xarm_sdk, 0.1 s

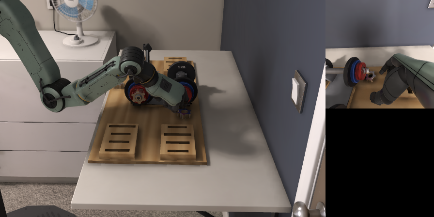R 521 -361 96, 30 50 -81, 66 -72 -20, 44, tips 20 13 148, 20 99 150, 8 53 90, -13 48 80. Base. Camera -144 -1385 738, 46 75 -48, 85 -52 1
arm.set_servo_cartesian([520.9, -361.2, 96.1, -165.8, -33.5, 34.4])
arm.set_gripper_position(322)
arm.move_thumb(19.8, 13.2, 148.4)
arm.move_index(19.5, 99.0, 149.9)
arm.move_middle(8.2, 52.8, 89.6)
arm.move_ring(-13.2, 48.2, 79.7)
base.move(0.0, 0.0, 0.0)

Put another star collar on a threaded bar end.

arm.set_servo_cartesian([532.0, -376.6, 84.1, -173.6, -29.8, 42.2])
arm.set_gripper_position(323)
arm.move_thumb(19.9, 13.1, 148.4)
arm.move_index(19.3, 99.3, 149.6)
arm.move_middle(8.2, 52.8, 89.7)
arm.move_ring(-13.2, 48.2, 79.2)
